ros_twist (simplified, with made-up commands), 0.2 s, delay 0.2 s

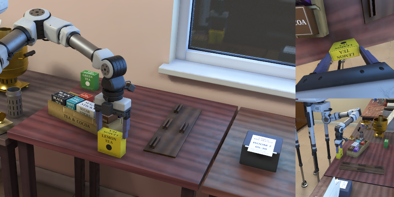R 535 -300 82, -1 -1 -100, 7 -100 1, 87. Base. Camera -468 -976 750, 80 44 -41, 50 -86 5

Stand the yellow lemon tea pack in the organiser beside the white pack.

twist: {linear: {x: 0.042, y: 0.041, z: 0.220}, angular: {x: 0.00, y: -0.01, z: -0.14}}
gripper: {position: 0.085}
cmd_vel: {linear: {x: 0.000, y: 0.000}, angular: {z: 0.00}}
